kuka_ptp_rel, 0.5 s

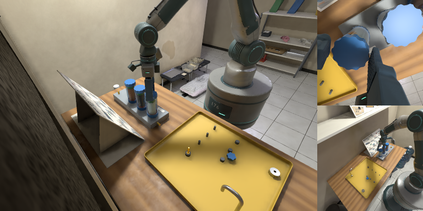R joints 20 24 106 0 50 -158, 515 -171 164, 0 0 -100, -66 -75 0, 63. Torso joints 142. Base. Camera 857 328 569, -47 -61 -64, -77 63 -4

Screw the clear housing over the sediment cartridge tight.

PTP_REL {A1 -0.01, A2 0.24, A3 -0.39, A4 0.01, A5 0.10, A6 -3.96}
